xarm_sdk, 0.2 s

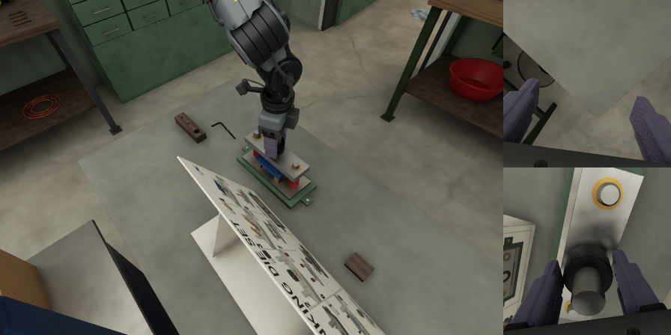R 185 -399 125, 0 0 -100, -94 34 0, 52. L 452 -9 222, 9 -13 -99, -97 20 -11, 94. Base. Camera 643 -398 627, -60 -9 -79, -8 100 -5
right.set_servo_cartesian([185.5, -398.6, 124.5, 180.0, -0.2, -110.1])
right.set_gripper_position(469)
left.set_servo_cartesian([452.1, -9.4, 221.7, -173.5, -6.5, -102.2])
left.set_gripper_position(850)
base.move(0.0, 0.0, 0.0)

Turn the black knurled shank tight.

right.set_servo_cartesian([184.5, -398.6, 124.5, 180.0, -0.1, -81.1])
left.set_servo_cartesian([452.0, -9.2, 221.7, -173.6, -6.5, -102.3])
base.move(0.0, 0.1, 0.0)
